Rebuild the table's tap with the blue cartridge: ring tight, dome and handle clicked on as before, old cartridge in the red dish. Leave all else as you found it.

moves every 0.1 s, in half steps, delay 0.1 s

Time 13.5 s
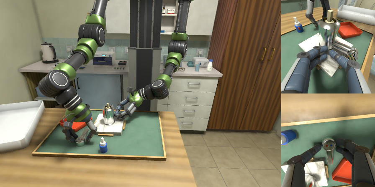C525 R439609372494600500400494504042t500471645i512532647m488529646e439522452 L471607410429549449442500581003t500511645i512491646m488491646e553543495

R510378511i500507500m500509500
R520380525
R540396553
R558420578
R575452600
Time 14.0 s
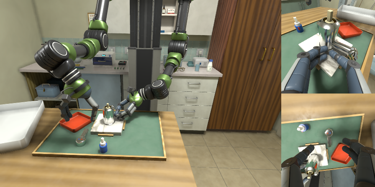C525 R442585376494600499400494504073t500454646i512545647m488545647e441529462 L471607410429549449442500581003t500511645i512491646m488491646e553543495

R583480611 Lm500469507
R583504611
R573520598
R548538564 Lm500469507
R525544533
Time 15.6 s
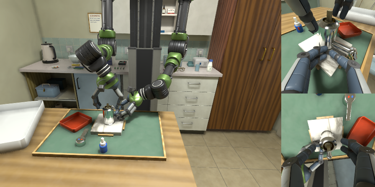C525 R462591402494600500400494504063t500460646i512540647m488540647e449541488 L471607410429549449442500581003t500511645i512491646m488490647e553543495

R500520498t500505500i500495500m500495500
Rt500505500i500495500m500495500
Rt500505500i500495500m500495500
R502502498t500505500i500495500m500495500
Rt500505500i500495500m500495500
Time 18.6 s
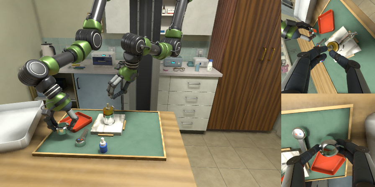C525 R419605381494600501400494504040t500472644i512529646m488529646e432527461 L467579406443579477562560551004t500511645i512490646m488490646e540538481

R502532502 L475496481489622465500
R503522504 L475496483485618470500
R503512504 L480496489484600476500
L487498492485578482500
L495498497488546490500
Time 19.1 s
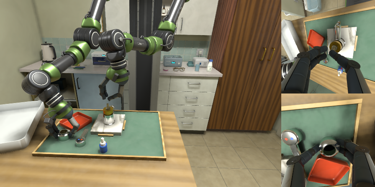C525 R419612380494600500400494504040t500472644i512529646m488529646e431525458 L462579402459590513588543478004t500511645i512490646m488490646e526527467

hold
hold
hold
R503500504 L500500502500500500500
hold
hold
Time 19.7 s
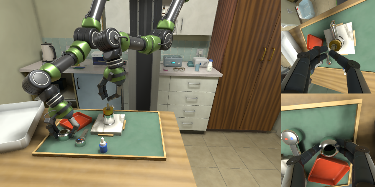C525 R419612380494600500400494504040t500472644i512529646m488529646e431525458 L462579402464592515585539464004t500511645i512490646m488490646e523526466

Rt500524492i500479494m500479494 L502498502500516498500t500505500i500495500m500496500
Rt500508498i500493499m500492499 L502498502497536494500t500513500i500487500m500487500
Rt500499500i500501500m500501500 L500498500493562491500t500521500i500479500m500479500
R503498504t500498500i500502500m500502500 L498498500490580487500t500520500i500479500m500479500
R503482504t500497500i500503500m500503500 L498498500486594486500
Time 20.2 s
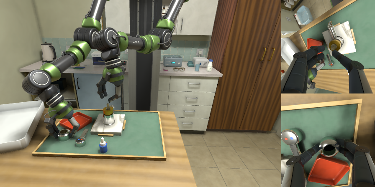C525 R419612380494600500400494504042t500471644i512530647m488530646e431525458 L461579402469593519578536450025t500522646i512480646m488480647e522525465

R503462504t500497500i500504500m500504500 L500498500484598488500m500493500
R502430502t500491501i500509500m500509500 L500500502482600490500
R503404504i500507500m500507500 L501502504481600493500
R503384504m500504500 L501510504481602497500
R499380508500502500500 L503518504482600499500
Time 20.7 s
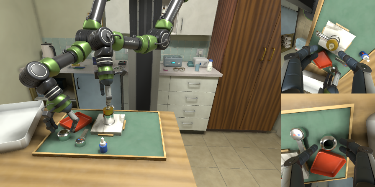C525 R419603380494600500400494504058t500462645i512538647m488538647e432528462 L461579402494597522527523406052t500535645i512466646m488466647e521526468

R487386520496508501500 L502528502484598502500
R477402534494514501500 L502536502486592504500
R470434543494516501500 L502540502490578503500
R470466543494516501500 L502538502492560503500
R480488529 L502536502494536503500
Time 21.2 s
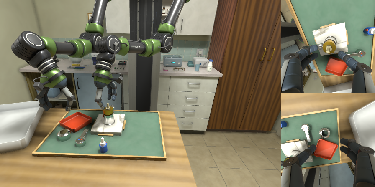C525 R416581385493600497401494510062t500460645i512539646m488539646e433532469 L461586402505599512459513410052t500535645i512466646m488466647e526531474

L502534502498518502500
L503534504
L502530502
L504520501
R503498504
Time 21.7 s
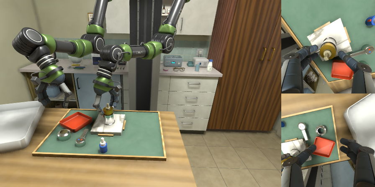C525 R413579388493600496401494514062t500460645i512539646m488539646e433534472 L461593402506599509444511418052t500535645i512466646m488466647e527532474

hold
hold
hold
hold
hold
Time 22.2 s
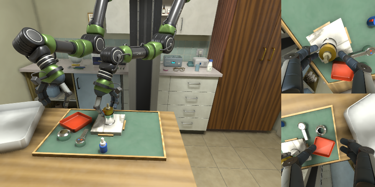C525 R413579388493600496401494514062t500460645i512539646m488539646e433534473 L461594402506599509445511417052t500535645i512466646m488466647e528532474

hold
R505496503 L502500500
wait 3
Lt500496500i500504500m500504500
Lt500495500i500505500m500505500
Lt500495500m500505500
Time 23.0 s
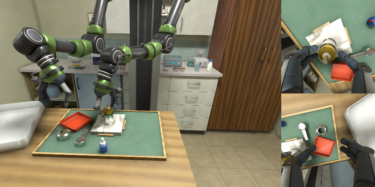C525 R413579388493600496401494514062t500460645i512539646m488539646e433534473 L461595401506599509445511417051t500535646i512466646m488467647e527532474

Lt500495500i500505500m500505500
Lt500495500i500505500m500505500
Lt500495500i500505500m500501500
Lt500495500i500505500m500499500
L502498502500498500500t500494498i500504499m500506498
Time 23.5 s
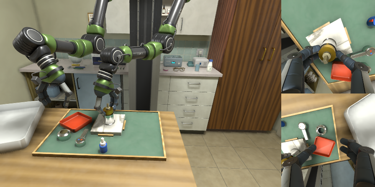C525 R413579388493600496401494514062t500460645i512539646m488539646e433534473 L461595401506599509445511417038t500528646i512473647m488471647e527532474

L502498502500488500500t500482493i500513496m500517495
L502498502500478500500t500476490i500519494m500522493
L502496502498462500500m500520494
L504496501498448500500m500521494
L505496503500430500500
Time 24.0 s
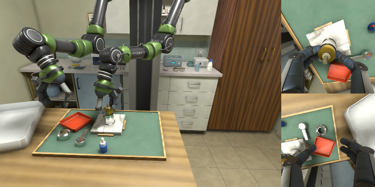C525 R413579388493600496401494514062t500460645i512539646m488539646e433534473 L461595401504599510457510410034t500525644i512474646m488472646e527532474

L505496503500412500500
L505496503500394500500t500478492
L505496503500380500500
L505496503500370500500t500475490i500520493m500523493
L503496504500366500500t500472488i500523492m500525492
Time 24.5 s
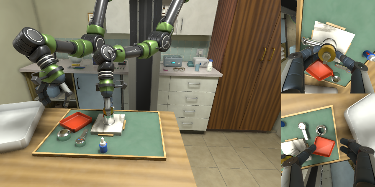C525 R413579388493600496401494514062t500460645i512539646m488539646e433534473 L462595401496599511527511404034t500525644i512474646m488473646e523529473

L503496504500366498500t500469486i500525491m500528490
L502496502500366498500
L500496502500366500500
L500496502500366500500
L500496502500366500500
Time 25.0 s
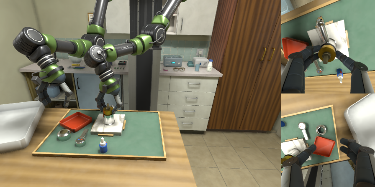C525 R413579389493600496401494514062t500460645i512539646m488539646e433534473 L462595402489599503595511470034t500525644i512475646m488473646e514520465

L500496500500366500500
L500496500502366500500
L500496500502366502500
L500496500500364502500
L500496498500364502500
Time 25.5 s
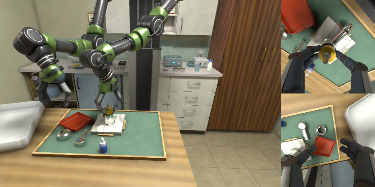C525 R413579389493600496401494514062t500460645i512539646m488539646e433534473 L462595403492599493577511562034t500525644i512475646m488473646e509510456

L502496498500364502500
L502496498500366502500
L502498498501366504500
L502498498501364504500
L502498498501364504500
